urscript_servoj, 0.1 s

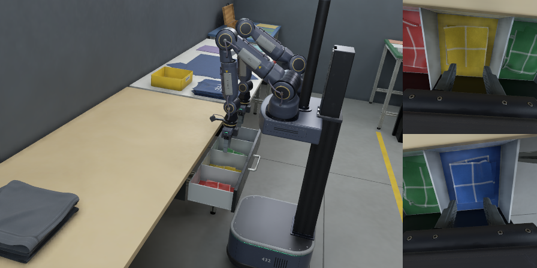R joints -25 66 -16 128 31 -9 -13, 296 -116 772, 0 0 -100, 0 -100 0, 48. L joints -9 61 -25 131 -10 -12 6, 294 223 772, 1 0 -100, 1 -100 0, 48. Torso joints 579. Base. Camera -33 1925 1633, 24 -88 -42, -95 -30 8
servoj([-0.4295, 1.1517, -0.2794, 2.2422, 0.5423, -0.1559, -0.2339]) # right
rq_move(144) # right
servoj([-0.1518, 1.0583, -0.4440, 2.2945, -0.1802, -0.2037, 0.1125]) # left
rq_move(144) # left
set_torso([0.579])
set_base([0.000, 0.000, 0.0000])

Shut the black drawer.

servoj([-0.4338, 1.1338, -0.2899, 2.2514, 0.5396, -0.1445, -0.2375]) # right
servoj([-0.1479, 1.0369, -0.4496, 2.3008, -0.1882, -0.1918, 0.1067]) # left
set_base([0.000, 0.000, 0.0003])
